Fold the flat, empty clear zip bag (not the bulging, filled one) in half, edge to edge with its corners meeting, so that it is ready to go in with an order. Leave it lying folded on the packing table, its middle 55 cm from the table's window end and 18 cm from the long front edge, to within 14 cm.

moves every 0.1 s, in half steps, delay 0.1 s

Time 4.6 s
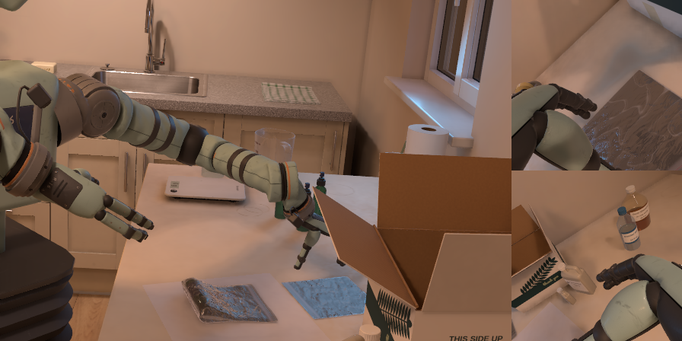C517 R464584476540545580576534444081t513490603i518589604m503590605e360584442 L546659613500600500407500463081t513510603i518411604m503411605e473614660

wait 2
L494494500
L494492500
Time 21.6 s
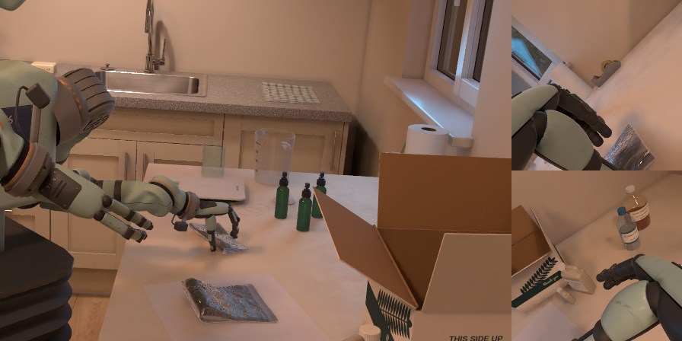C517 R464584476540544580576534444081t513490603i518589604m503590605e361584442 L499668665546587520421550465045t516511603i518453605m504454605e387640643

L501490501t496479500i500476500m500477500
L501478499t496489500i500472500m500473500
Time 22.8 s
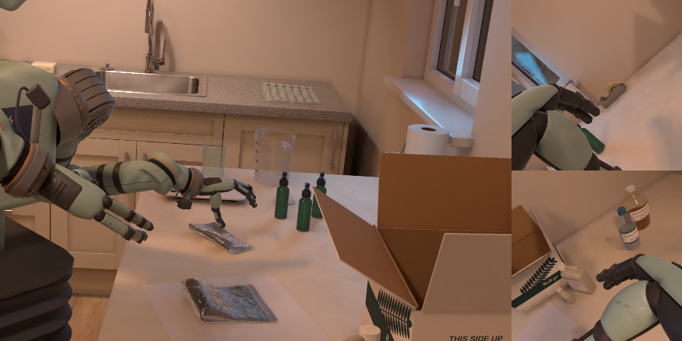C517 R464584476540544580576534444081t513490603i518589604m503590605e361584442 L502648648548585522423553465070t513502604i518420605m503419605e393634657

hold
hold
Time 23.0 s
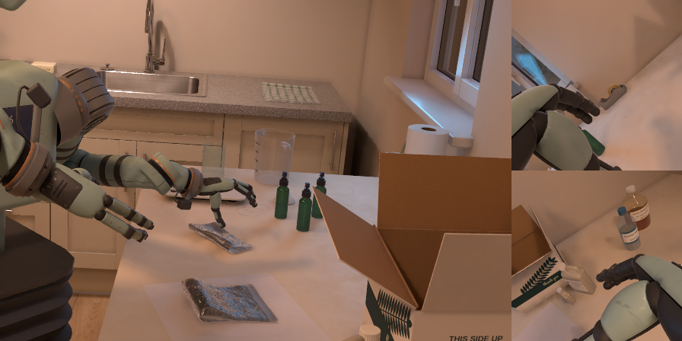C517 R464584476540544580576534444081t513490603i518589604m503590605e361584442 L501648648549585522423553465070t513502604i518420605m503419605e395629663

L493498513
L491502530
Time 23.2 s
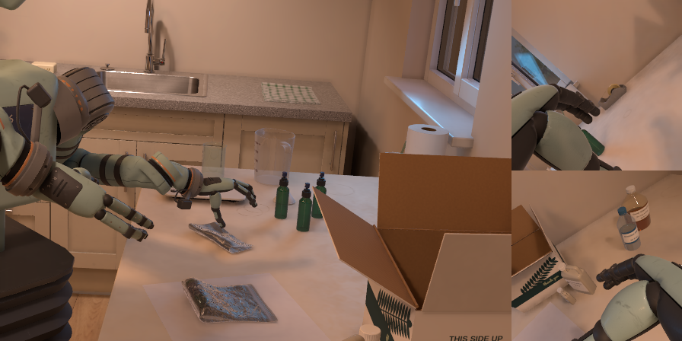C517 R464584476540544580576534444081t513490603i518589604m503590605e361584442 L501648648549585522423553465070t513502604i518420605m503419605e395629663

L484508554500498500500
L477512573500496500500
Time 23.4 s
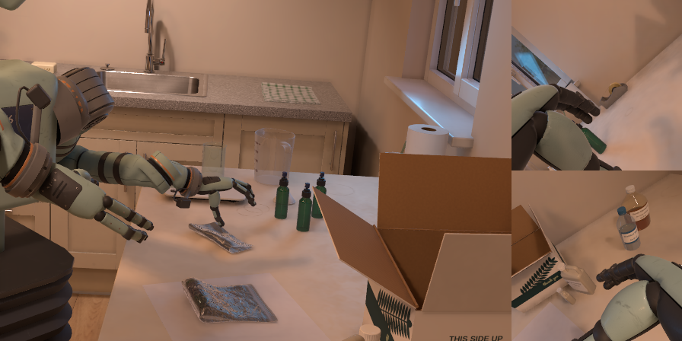C517 R464584476540544580576534444081t513490603i518589604m503590605e361584442 L501648651548585522423553465070t513502604i518420605m503419605e393627664

L475514584500496500500
L475514587500496500500e460472495
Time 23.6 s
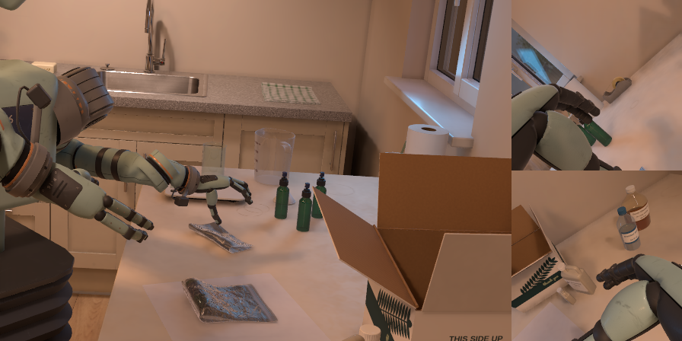C517 R464584476540544580576534444081t513490603i518589604m503590605e361584442 L498650658548585522423553464070t513502604i518420605m503419605e389622665

L473514588500496500500e463492481
L472514587501496499500
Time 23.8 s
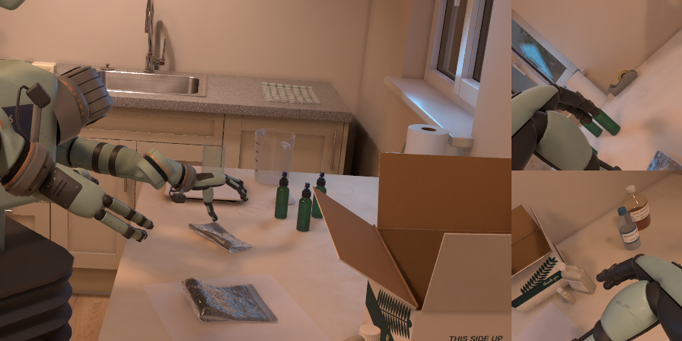C517 R464584476540544580576534444081t513490603i518589604m503590605e361584442 L496652668548585523424553463070t513502604i518420605m503419605e385619664

L473514583501496499500
L476516574500496500500
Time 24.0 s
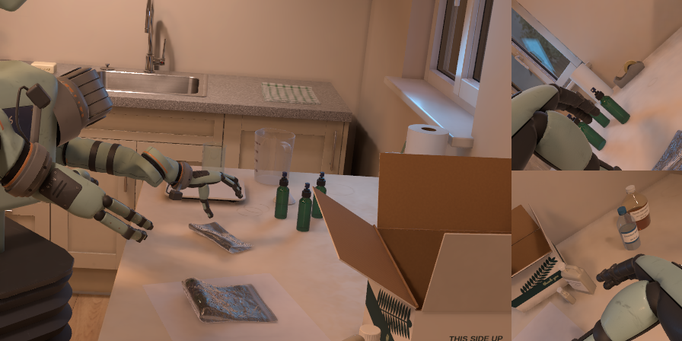C517 R464584476540544580576534444081t513490603i518589604m503590605e361585442 L493654678548585523424553462070t513502604i518420605m503419605e381618663

L478520554500496500500
L481524531
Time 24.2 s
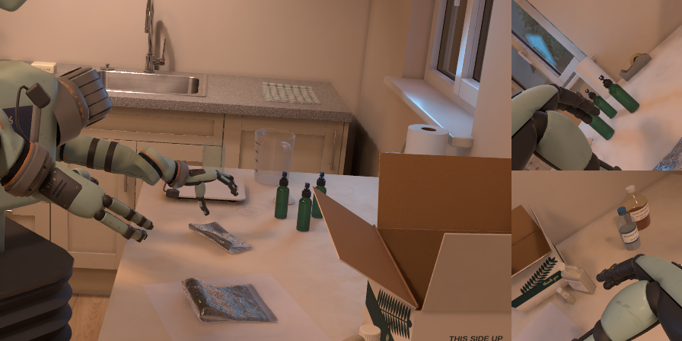C517 R464584476540544580576534444081t513490603i518589604m503590605e361584442 L490656686548585524425553461070t513502604i518420605m503419605e380615663

L485526510
L486524495
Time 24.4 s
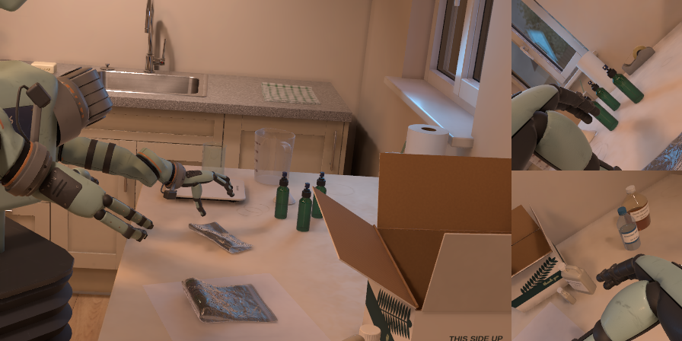C517 R464584476540544580576534444081t513490603i518589604m503590605e361585442 L488659690547585524425553461070t513502605i518420605m503419605e379616662

L490518490
L493512493
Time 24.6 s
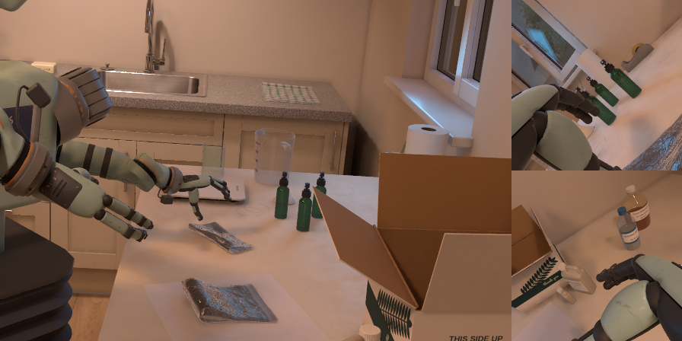C517 R464584476540544580576534444081t513490603i518589604m503590605e361585442 L486662690547585524425553461070t513502605i518420605m503419605e378618659

L493510493
L488510489
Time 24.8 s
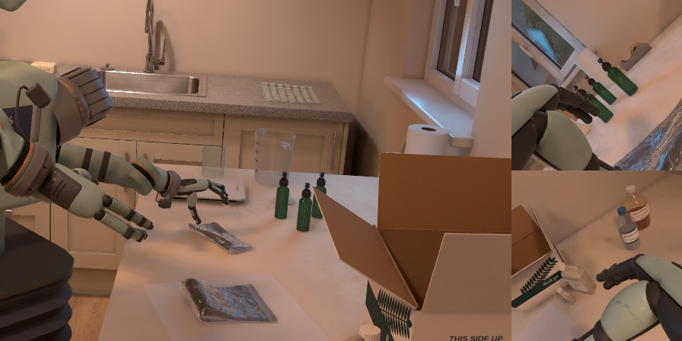C517 R464584476540544580576534444081t513490603i518589604m503590605e361585442 L486663689547585525425553461070t513502604i518420605m503419605e377620658

L486510489
L487510490
